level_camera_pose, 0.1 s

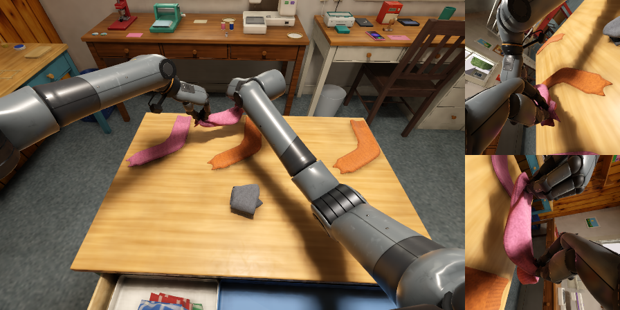R 30 459 665, 18 77 61, -90 -12 42, 0, tips 16 39 124, 24 52 125, 6 44 122, -14 42 57. L -109 453 564, 0 97 23, -97 6 -24, 0, tips 18 -44 123, 25 -59 124, 6 -47 124, -14 -43 56. Base. Head -7 49. Camera 679, 0 75 66, 100 0 0
R508615416518577561410488542000t500500500i500500500m500500500r500500500 L473613391500597523403506476000t500500500i500500500m500500500r500500500 B500500500 E500500

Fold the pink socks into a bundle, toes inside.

R507615416518577561410488542000t502514495i499491497m500499499r500499500 L472613391t501489496i499505498m500505497 B500500535
